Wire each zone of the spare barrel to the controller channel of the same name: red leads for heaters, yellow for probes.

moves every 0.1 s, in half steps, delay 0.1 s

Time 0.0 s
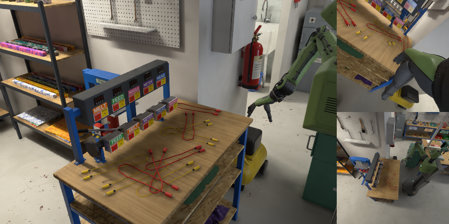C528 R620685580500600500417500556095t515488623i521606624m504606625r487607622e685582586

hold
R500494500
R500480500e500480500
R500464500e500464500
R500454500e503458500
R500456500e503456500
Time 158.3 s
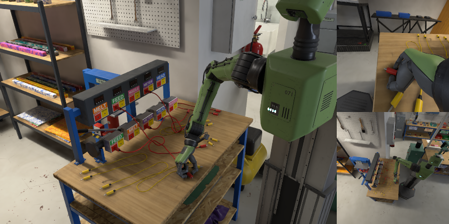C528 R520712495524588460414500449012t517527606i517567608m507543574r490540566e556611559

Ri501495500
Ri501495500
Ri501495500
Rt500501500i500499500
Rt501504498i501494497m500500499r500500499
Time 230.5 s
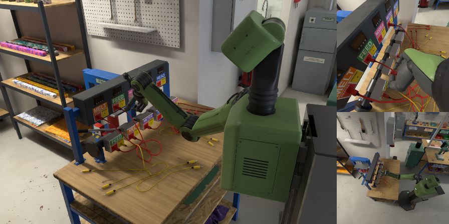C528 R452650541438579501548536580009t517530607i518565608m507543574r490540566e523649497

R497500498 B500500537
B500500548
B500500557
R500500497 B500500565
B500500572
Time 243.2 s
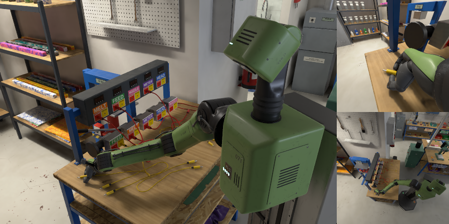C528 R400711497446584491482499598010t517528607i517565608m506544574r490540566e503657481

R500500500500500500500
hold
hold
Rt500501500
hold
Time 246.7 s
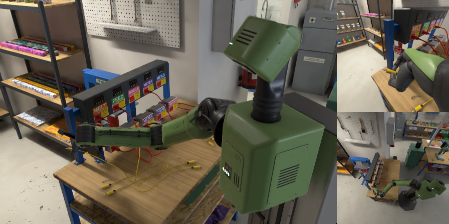C528 R398665488447584507509497600000t517535606i519556608m507545563r490543556e490648481

R491418465490504503500t503518490i504483489m500500499
R490436467490502503500t502513493i503487492m500501499r500501499
R493460477493500502500t502512494i503489493r500500499
hold
hold
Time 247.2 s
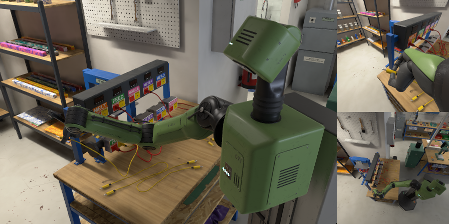C528 R396648480445584503512504599001t518535606i518556608m507546562r490544555e481643475

hold
hold
hold
hold
hold
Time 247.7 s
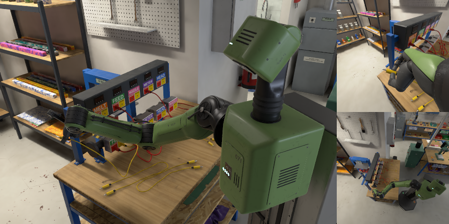C528 R396648481445584503512504599001t518535606i519556608m507546562r490543555e481643475

hold
hold
B500500494
B501500482
B501500467
R500498503 B501500453
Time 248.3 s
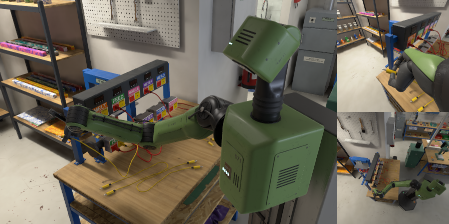C528 R398648484445584504514504599001t518535606i519556608m507546562r490543555e482643477

R502498504 B501500441
B502500432
R502500501 B503500427
B503500425
B502500426
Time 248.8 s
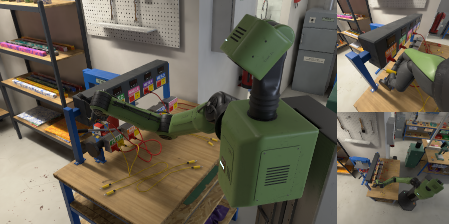C528 R420648519448584516535504594001t518535606i519556608m507546562r490543555e500643494

B502500430
B502500438
B501500448
B501500460
R498498496 B501500474
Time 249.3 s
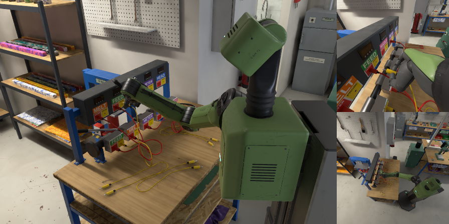C528 R450648550453584527555504583001t518535606i519556608m507546562r490543555e525643507

hold
R497500498
hold
hold
hold
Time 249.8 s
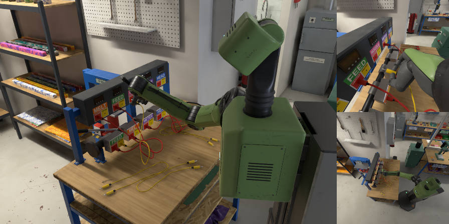C528 R459648556454584530560504580001t518535606i519556608m507546562r490543555e529643509

hold
hold
R489514511492500497500
R477530523486500492500
R469542529480498490500
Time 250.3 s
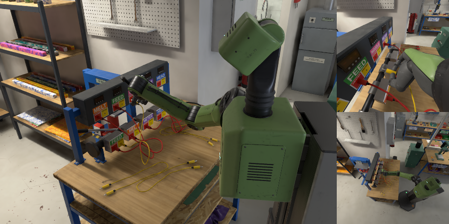C528 R458649557455585528560505580001t518535606i519556608m507546562r490543555e528643509

R467544533479498491500t502513493i503487492m500499501r500500501
R467532533481498495500t502516491i503485490
R468518528484498500500t503518489i504483488
R470506522489500504500t503521487i505481486
R476502517493500505500t503523485i505479484
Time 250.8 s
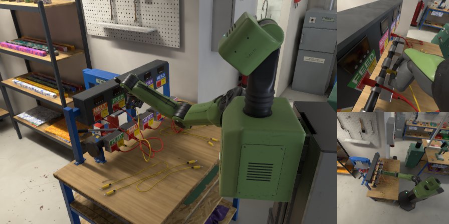C528 R450659565460591512559516579000t518535606i519556608m507545563r490543556e515638506

R487498510498500503500t503522485
Rt502518489i504483488m500501499r500501499
Rt502514492i503487491m500501498
Rt501512494i502488493m500501499
Rr500499500
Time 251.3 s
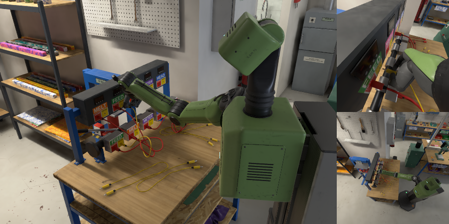C528 R446659567458590509559520578000t518535606i519556608m507546562r490544555e512635505

Rm500499501
hold
hold
R500498500
Rt504513493i498489492r500500501
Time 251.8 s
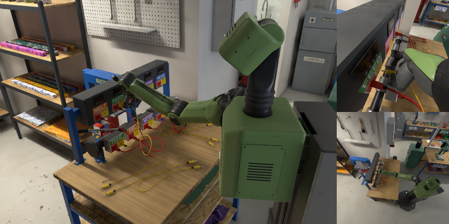C528 R446659567457590509559520578000t516535607i523555608m507545562r490543555e512635505

hold
hold
hold
hold
hold
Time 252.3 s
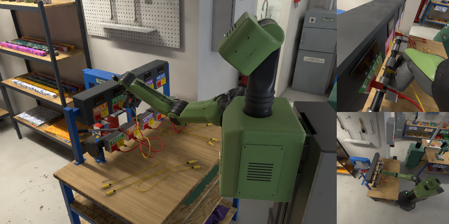C528 R446658567457590509559520578000t519535607i519555608m507545562r490543556e512635505

hold
hold
R498500503497494498500
R495500503495490493500
R495498503495492496500
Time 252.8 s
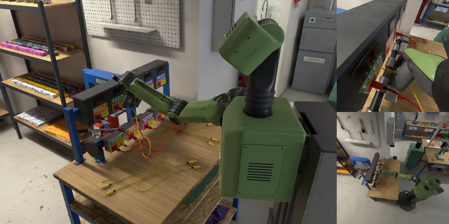C528 R446659567459591507557520580000t519535607i519555608m507545562r490543556e511634505

R496500502
R495500503497500500500
R492500504496500502500
R489500504
R488498506498500503500
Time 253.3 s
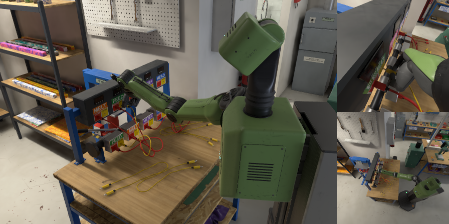C528 R444659568459591503556522580000t519535607i519555608m507545562r490543556e509631505

R489498507496500502500
R489496507498500503500t502515492i503487491
R489496507498500503500t503517490i504484489
R489498507t503519488i504482487
Rt504522486i505480485
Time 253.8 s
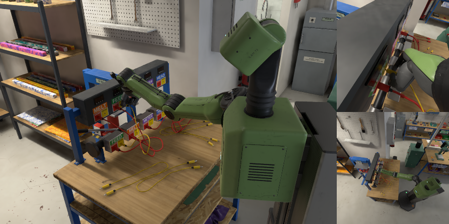C528 R443658569457590501555526579000t518535606i519556608m507545562r490543556e506628505

Rt504524485i505478483
Rt505524483i506477481
hold
hold
R492498504499500502500
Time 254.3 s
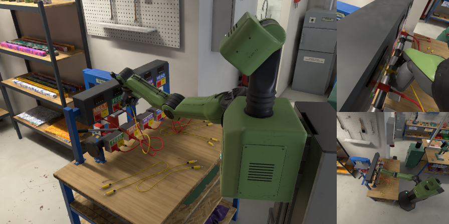C528 R442658569457590500555526579000t517536606i518556608m507545562r490543556e506627505

R489498504
R487498507498500503500
R484498508
R483498509499498504500
R483498509499498504500t504524483i506477481
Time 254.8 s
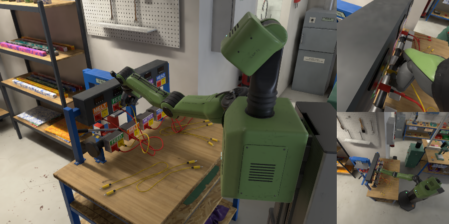C528 R442658570456590498555529578000t517536606i518556609m507545562r490543556e505625505

R484498508
hold
hold
R496500502503498500500t504519488i505481487
R500500500504498498500t501507496i501493496
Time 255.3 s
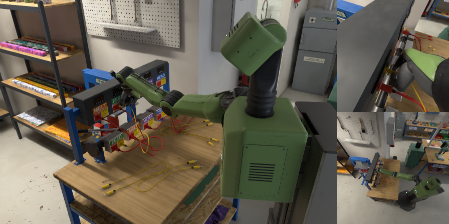C528 R441658570455589498555530578000t516536606i518556609m507545562r490543556e504624505

Rt500499500i500501500
R501496498t500498500i500502500
R511482499504500498500t500496500i500503500
R526466495507500495500t500495500i500503499
R541462486509502492500i499506499m500499505r500498504
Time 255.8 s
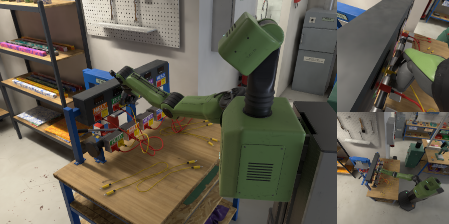C528 R441656570456590500555527579002t516534606i518559609m507545562r490543556e505626505

R545468472510500490500t501497500m500500507r500499505
R516482444512488491500m500501507r500499505
R480494418511476496500m500500506r500499505
R462500412507472501500m500499505r500499505
R467498429504476501500i500499500r500499504
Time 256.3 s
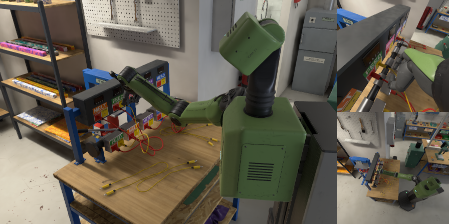C528 R447650560462592506550515585010t517529606i517565608m507545570r490541562e512635505

R481498460502486501500m500500502
hold
R498500499
hold
R495500493500498500500
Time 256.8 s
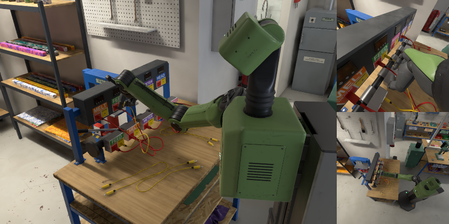C528 R443650550461592504540513591009t517529606i518564608m507544574r490540566e512640502

R487498467502488501500
R478498437503478502500
R471502411506470505500
R468504399507466508500
R468512394507462508500
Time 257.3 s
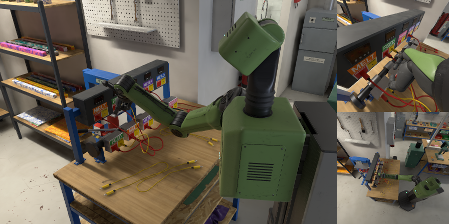C528 R438650535458591500524511596009t517529606i518564608m507544574r490540566e512645499

R468520394505460507500
R470538398505460507500
R473552405505462507500
R475570415503464505500
R479580426503466505500
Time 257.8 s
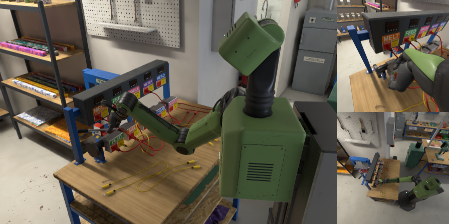C528 R432657511454588490491507599009t517529606i518564608m507544574r490540566e515658487

R483590434502468504500
R488594437502470504500
R492598443500474503500
R495600445500474503500
R496600446502474504500
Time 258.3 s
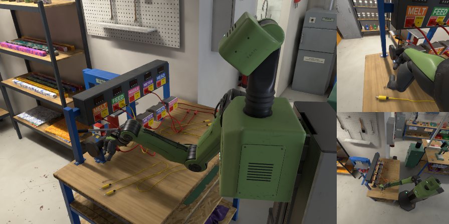C528 R428681494456587479464504593009t517529606i518564608m507544574r490540566e526670475

R501596447502476504500
R501582453502480504500
R501564460502482504500
R498536476
hold
